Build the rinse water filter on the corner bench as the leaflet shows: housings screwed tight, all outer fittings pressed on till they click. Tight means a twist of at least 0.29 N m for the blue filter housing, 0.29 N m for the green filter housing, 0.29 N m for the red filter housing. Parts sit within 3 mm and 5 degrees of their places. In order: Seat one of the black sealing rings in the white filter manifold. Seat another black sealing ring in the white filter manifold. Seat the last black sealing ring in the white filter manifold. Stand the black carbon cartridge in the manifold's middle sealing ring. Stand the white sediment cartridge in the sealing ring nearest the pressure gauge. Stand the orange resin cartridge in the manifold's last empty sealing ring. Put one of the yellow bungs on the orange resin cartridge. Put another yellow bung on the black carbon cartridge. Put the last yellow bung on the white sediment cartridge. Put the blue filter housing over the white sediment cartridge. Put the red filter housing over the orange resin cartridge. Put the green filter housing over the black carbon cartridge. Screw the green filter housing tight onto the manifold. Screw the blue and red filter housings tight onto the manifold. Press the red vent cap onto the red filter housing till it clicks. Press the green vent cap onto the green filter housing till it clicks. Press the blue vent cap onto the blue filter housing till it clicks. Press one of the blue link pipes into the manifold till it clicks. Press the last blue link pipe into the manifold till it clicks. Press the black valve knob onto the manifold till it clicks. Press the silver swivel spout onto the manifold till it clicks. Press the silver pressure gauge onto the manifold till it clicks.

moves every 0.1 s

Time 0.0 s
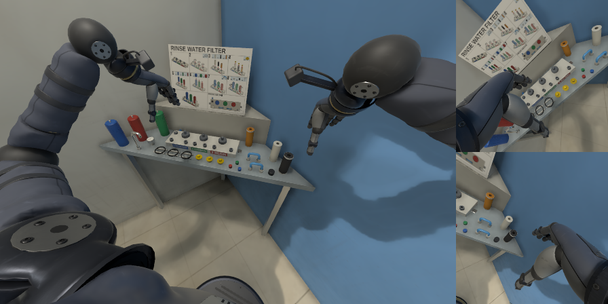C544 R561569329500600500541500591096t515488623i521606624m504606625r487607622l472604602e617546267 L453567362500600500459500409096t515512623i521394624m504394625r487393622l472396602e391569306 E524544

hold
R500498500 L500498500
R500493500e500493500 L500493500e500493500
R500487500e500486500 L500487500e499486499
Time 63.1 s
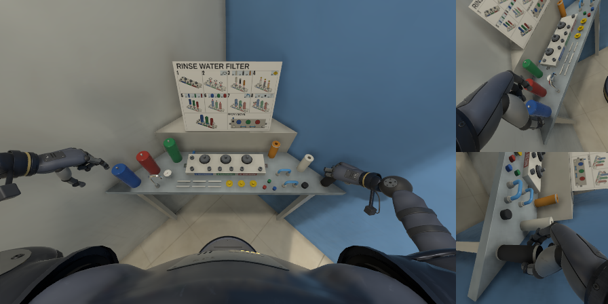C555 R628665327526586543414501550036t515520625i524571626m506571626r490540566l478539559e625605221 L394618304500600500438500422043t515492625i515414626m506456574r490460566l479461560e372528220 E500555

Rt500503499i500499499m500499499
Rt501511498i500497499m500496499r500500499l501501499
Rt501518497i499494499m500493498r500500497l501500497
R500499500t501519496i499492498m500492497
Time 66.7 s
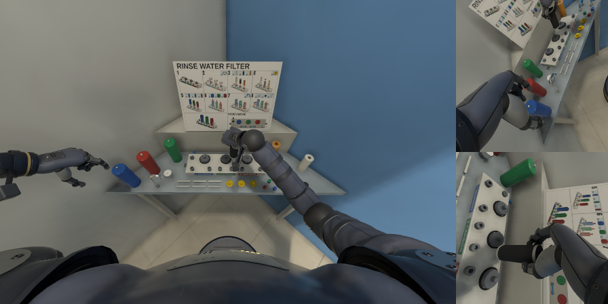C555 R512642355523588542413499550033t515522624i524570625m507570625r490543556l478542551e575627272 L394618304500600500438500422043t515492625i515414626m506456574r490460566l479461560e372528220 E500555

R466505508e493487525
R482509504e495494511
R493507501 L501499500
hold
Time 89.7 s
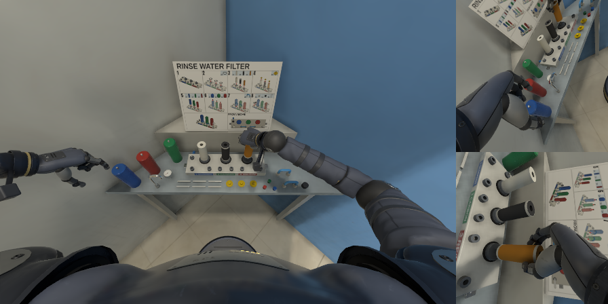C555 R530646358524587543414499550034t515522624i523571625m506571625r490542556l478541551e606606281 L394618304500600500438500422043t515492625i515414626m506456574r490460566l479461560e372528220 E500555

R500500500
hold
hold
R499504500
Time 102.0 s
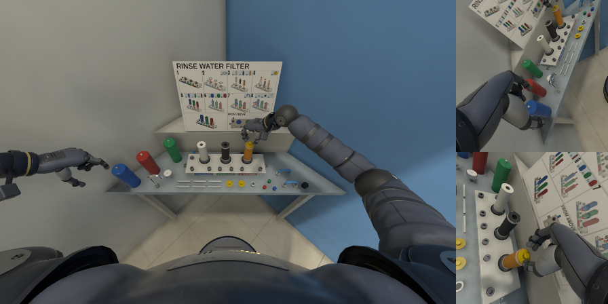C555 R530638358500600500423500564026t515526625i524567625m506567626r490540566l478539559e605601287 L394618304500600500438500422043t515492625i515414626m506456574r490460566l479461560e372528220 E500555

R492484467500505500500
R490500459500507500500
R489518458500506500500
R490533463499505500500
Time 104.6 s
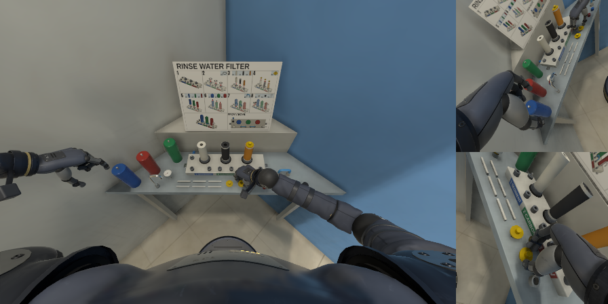C555 R522680325500600501436500576022t515529625i524565626m506565626r490540566l478539559e604619263 L394618304500600500438500422043t515492625i515414626m506456574r490460566l479461560e372528220 E500555

Ri499494500m500494500
Rt500506500i499494500m500494500
Rt500506500i500494500m500494500
Rt500506500i500494500m500494500
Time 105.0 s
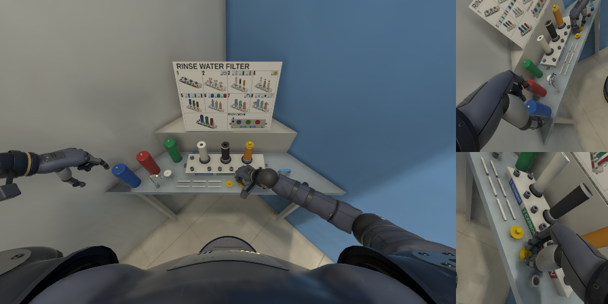C555 R522680325500600501436500576008t515535625i524558626m506558626r490540566l478539559e604619263 L394618304500600500438500422043t515492625i515414626m506456574r490460566l479461560e372528220 E500555

Rt500501499m500494499
Rt500505498i499498499m500498499
Rt501510497i499496498m500497498r500501499l501500499
Rt501512496r500500497l501500497
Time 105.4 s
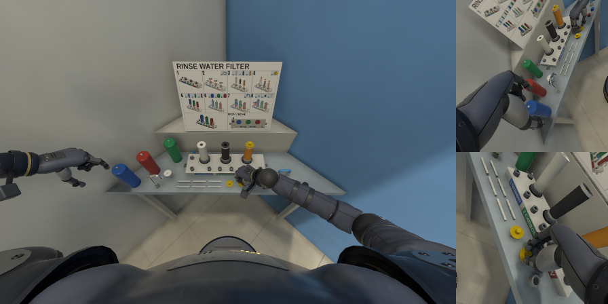C555 R522680325500600501436500576006t515535625i524557626m506556626r490540565l479539559e604619263 L394618304500600500438500422043t515492625i515414626m506456574r490460566l479461560e372528220 E500555

R500499500t501510497
R500495500m500496498r500500497
R500489500i499495498r500500497l500500498
R500487500
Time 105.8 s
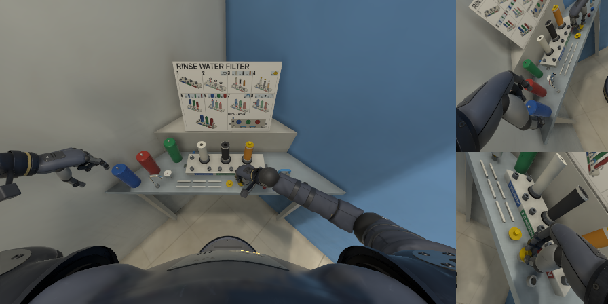C555 R522676325500600501436499577006t515536624i524558626m506556626r490540561l479539555e604619263 L394618304500600500438500422043t515492625i515414626m506456574r490460566l479461560e372528220 E500555

R500489500r500500497l500501498
R500494500
R501498500
Rr500501499l500501498
hold
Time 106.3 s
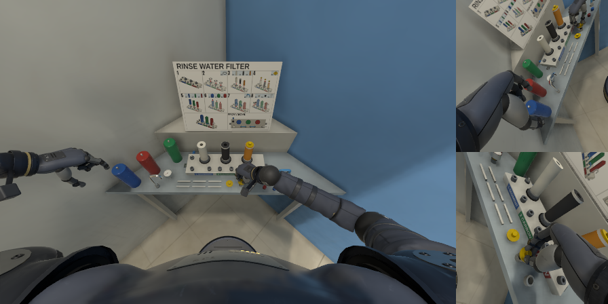C555 R522674326500600501436500577006t515536624i524558625m506556626r490540559l479540553e605618264 L394618304500600500438500422043t515492625i515414626m506456574r490460566l479461560e372528220 E500555

R500498500
R500491500r499501499
R500481500
R500468500
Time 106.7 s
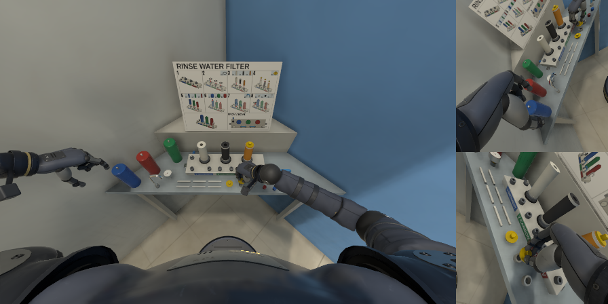C555 R522670325500600501436499576006t515536624i524558625m506556626r490541558l478541552e606617264 L394618304500600500438500422043t515492625i515414626m506456574r490460566l479461560e372528220 E500555

R500457500
R500451500
R499449501
R497449505
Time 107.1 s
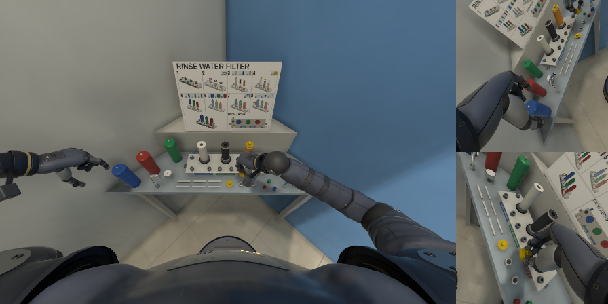C555 R522649326500600501436499577006t515536624i524558625m506556626r490542558l478541552e608613270 L394618304500600500438500422043t515492625i515414626m506456574r490460566l479461560e372528220 E500555

R493453512e492487529
R485468526
R477484538
R474494544499501500500
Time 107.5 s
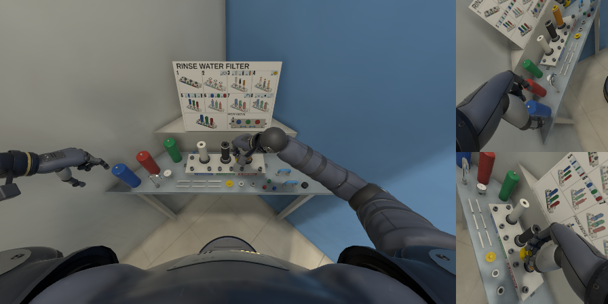C555 R515635336500600500436500576006t515536624i524558625m506556626r490542558l478541552e600609283 L394618304500600500438500422043t515492625i515414626m506456574r490460566l479461560e371528220 E500555

R473498545
R474500543
R478502538
R485507527501500500500
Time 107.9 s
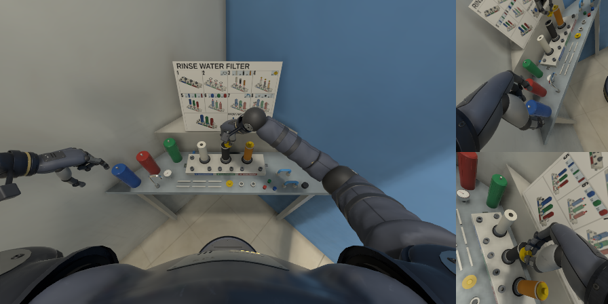C555 R504634355500600499436501577006t515536624i524558625m506556626r490542558l478541552e585606294 L394618304500600500438500422043t515492625i515414626m506456574r490460566l479461560e372528220 E500555

R492510515
R497507506
hold
R501501500
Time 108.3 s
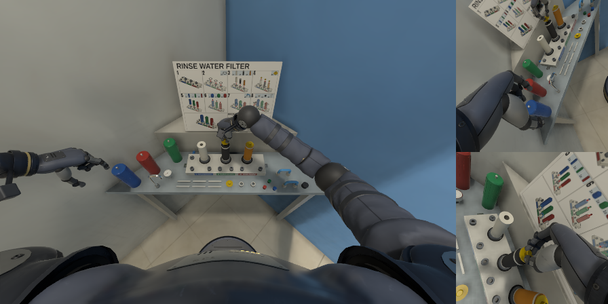C555 R502637359500600500436500577006t515536624i524558625m506556626r490542558l478541552e582606296 L394618304500600500438500422043t515492625i515414626m506456574r490460566l479461560e372528220 E500555

hold
hold
R500503499501500500500
R501506499
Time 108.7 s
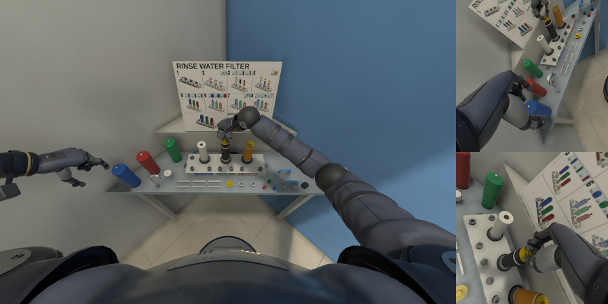C555 R502638359500600501436500577006t515536624i524558625m506556626r490542558l478541552e582607295 L394618304500600500438500422043t515492625i515414626m506456574r490460566l479461560e372528220 E500555

R501507499501500500500
R501508500
R500508500
R500507500
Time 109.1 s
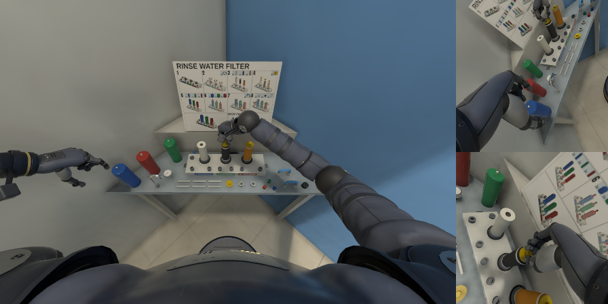C555 R502641359500600501436499577006t515536624i524558625m506556626r490542558l478541552e582608294 L394618304500600500438500422043t515492625i515414626m506456574r490460566l479461560e372528220 E500555

R500505500
hold
hold
hold
Rt500504499i500498499m500498499
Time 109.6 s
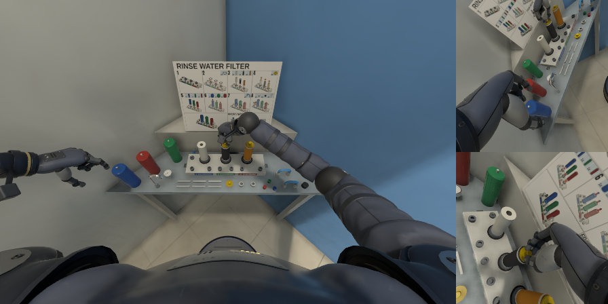C555 R502642359500600501436499577006t515536624i524558625m506556626r490542558l478541552e582608294 L394618304500600500438500422043t515492625i515414626m506456574r490460566l479461560e372528220 E500555

Rt500499500i500499500m500499500
Rt500499500i500502500m500501500
Rt500498500i500503500m500503500
Rt500497500i500504500m500505500
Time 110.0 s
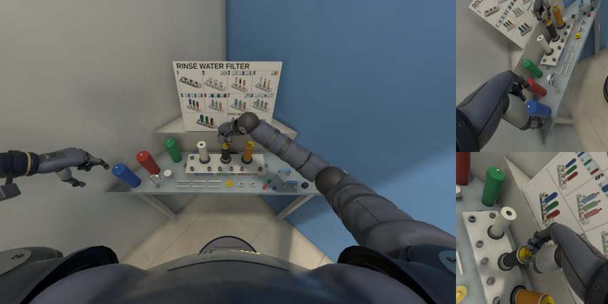C555 R502642359500600501436499577010t515534625i524560625m506558626r490542558l478541552e582608294 L394618304500600500438500422043t515492625i515414626m506456574r490460566l479461560e372528220 E500555

Rt500493500i500508500m500510500r500500502l500500502
Ri500506500m500508500r500499504
Rm500505500l501498505
Ri499501500m500501500r500500504
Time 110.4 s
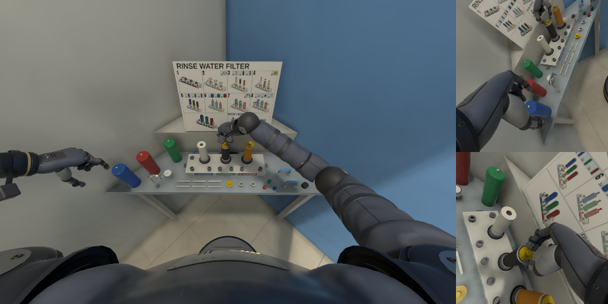C555 R502643359500600501436499577024t515528625i524566625m507567626r490541561l478540555e582608294 L394618304500600500438500422043t515492625i515414626m506456574r490460566l479461560e372528220 E500555

Rr500501503l500500503
Rr500500502l500500502
Rr500500502l500500502
hold
hold
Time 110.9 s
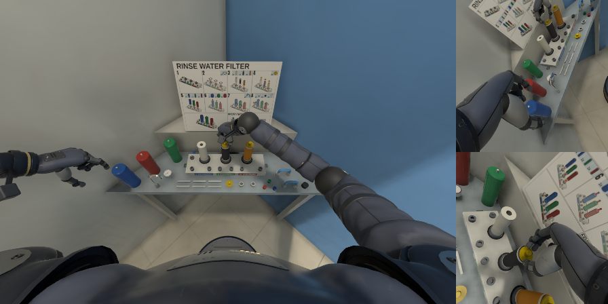C555 R502643359500600501436499577025t515527625i523567625m507567626r490541565l478539559e582608294 L394618304500600500438500422043t515492625i515414626m506456574r490460566l479461560e372528220 E500555

R500490499t500499500i500501500m500501500r500499501
R500481496
R503479482
R505484467499500500500
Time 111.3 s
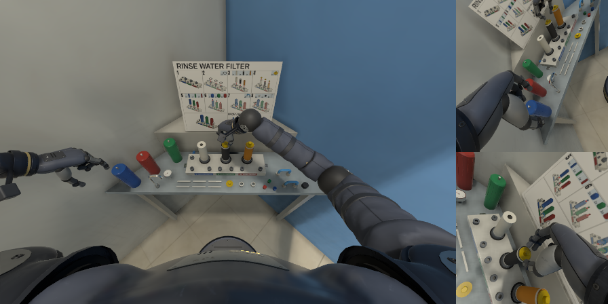C555 R503635353500600501436499577026t515526625i523568625m507568626r490540566l478539559e584607294 L394618304500600500438500422043t515492625i515414626m506456574r490460566l479461560e372528220 E500555

R506500459
R506519458e518513478
R505534464
R504542470499499500500
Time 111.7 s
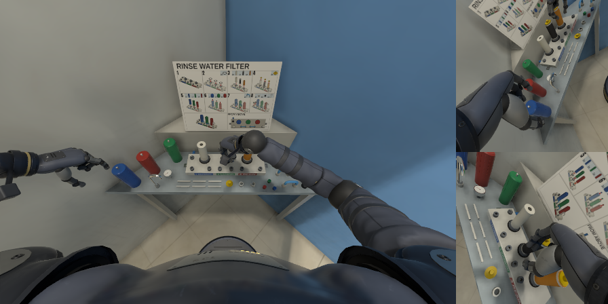C555 R505643339500600501436499577026t515526625i523568625m507568626r490540566l478539559e591613285 L394618304500600500438500422043t515492625i515414626m506456574r490460566l479461560e372528220 E500555

R503546474
R503546477
R502544480
R502541484
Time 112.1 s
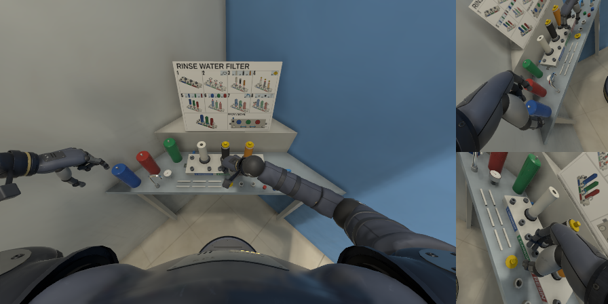C555 R506665327500600500436500576027t515526625i523568625m507568626r490540566l478539559e594620273 L394618304500600500438500422043t515492625i515414626m506456574r490460566l479461560e372528220 E500555

R502532490
R501522496
R500512499
hold
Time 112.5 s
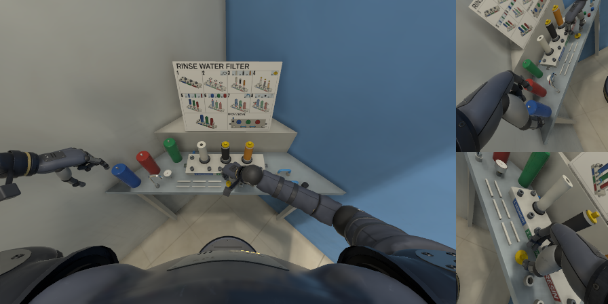C555 R507673325500600500436500577027t515526625i523568625m507568626r490540566l478539559e594622269 L394618304500600500438500422043t515492625i515414626m506456574r490460566l479461560e372528220 E500555

hold
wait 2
R501507501
R501514502
R500516501
